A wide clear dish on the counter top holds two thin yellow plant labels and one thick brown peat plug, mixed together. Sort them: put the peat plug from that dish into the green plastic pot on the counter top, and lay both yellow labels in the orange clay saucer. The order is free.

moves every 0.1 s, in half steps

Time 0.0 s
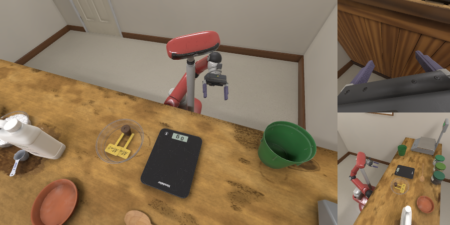C554 R541667388493538408406468494110e520711494

R498500499
R498494499
R498482499e500486500
R496468499e500470500
R496456499e502460499
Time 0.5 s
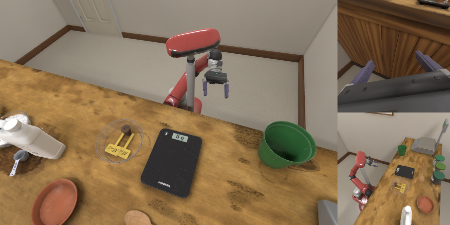C554 R541664388493537408406467494110e520707493

R498448499e503454497
R499450498e501454498
R498458499e500460500
R498462499e502464501
R498460499e502462501
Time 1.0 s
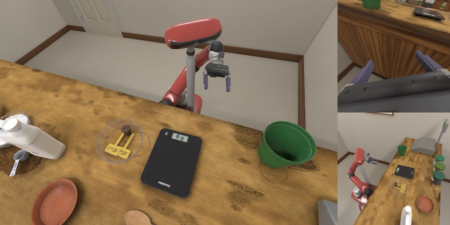C554 R541650388493537408406467494110e520695493

R498458499e500458500
R498460499e500462500
R498462499e502464501
R497470497e501470504
R496484499
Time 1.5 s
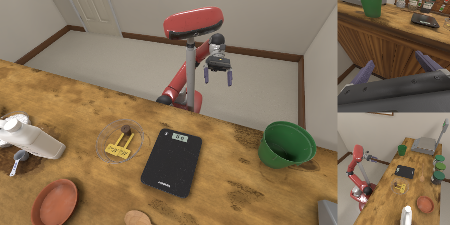C554 R541641388493538408406467494110e520684493

R498496499
hold
hold
hold
R499494518501498498460
R502488542503496497460
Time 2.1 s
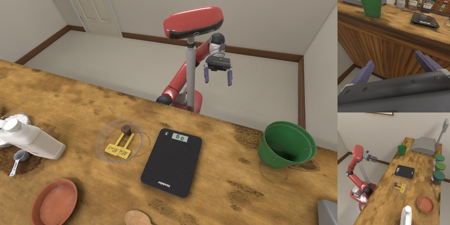C554 R541640390493538408405468494103e519684494

R506482571503496497460
R509478588504494495461
R508476598504494493500
R507474602506492494500
R504474604506492495500
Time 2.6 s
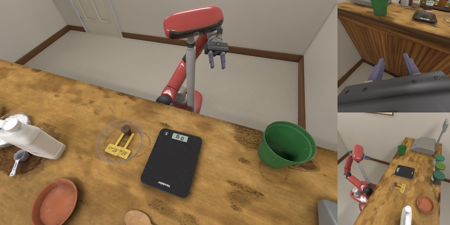C554 R544635414501541409405473487050e511685500

R498474602504492495500
R494474603504490493500
R486472602504488493500e455480518
R469470595504490493500e449480518
R451468587502490492500
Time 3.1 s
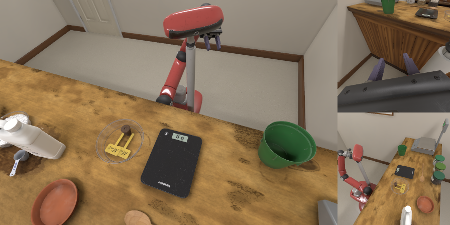C554 R541628442511544411405479478050e500681505

R432470571500492492500
R417470554501492490500
R405472532502494488500
R398472513500496487500
R397476494499498489500
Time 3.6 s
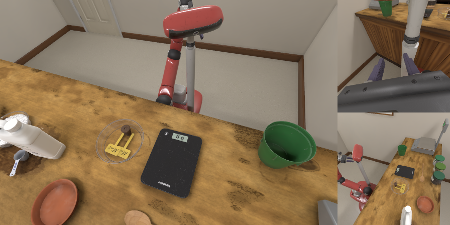C554 R519620455522542412405489471050e484679509

R396478477501498490500e441494509
R399482461503498489500e442490505
R404488450503498489500e456488501
R412492440505498491500e489490497
R416492433505498491500e516482490
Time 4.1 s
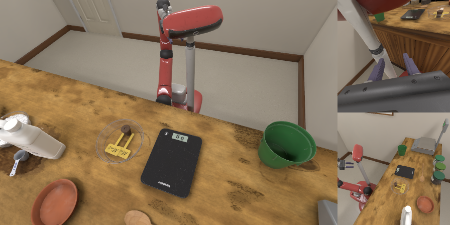C554 R492616444529542414405499468050e472676510

R421494428504500493500e526474485
R423498422506500494500e523466480
R429500416506500495500e523458473
R435502411506500495500e513452471
R442504409507500496500e517448465
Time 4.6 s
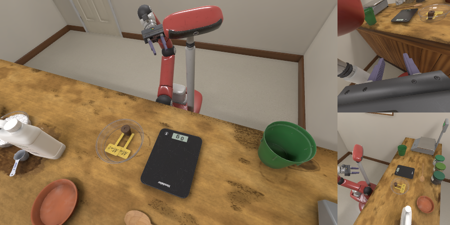C554 R473615423532545416406506467050e477666504

R445506406507500496500e510444461
R447504405507502498500e515442452
R450504403506502500500e504440451
R455506399504500501500e494444452
R460508398504500501500e503442442
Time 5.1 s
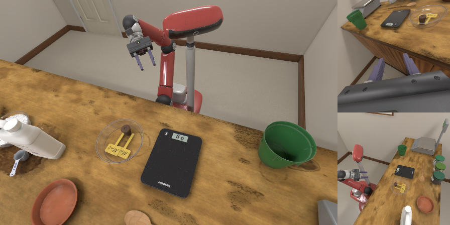C554 R459617397533549420406510467050e478650491

R466506398504500501500e503444436
R469506395503502503500e489448440
R471506395505504504500
R471506395505506506500
R472508393506510506500
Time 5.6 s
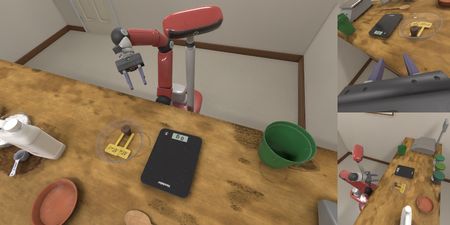C554 R451619369530554421405508470050e475635473

R471508395510516507500
R469506395514522508500
R469506396516526509500e508464406
R471506403514528508500e509470407
R472506412514526508500e510478411
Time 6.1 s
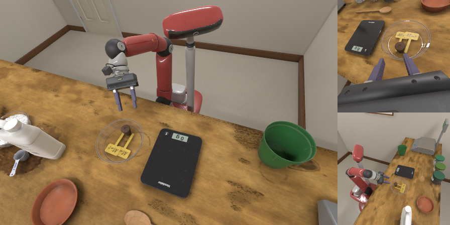C554 R443621341509566425401503491050e476625450

R478504435511520505500e507484429
R484502457507514504500e504492453
R493500481e503498478
R497500495500502500500
hold
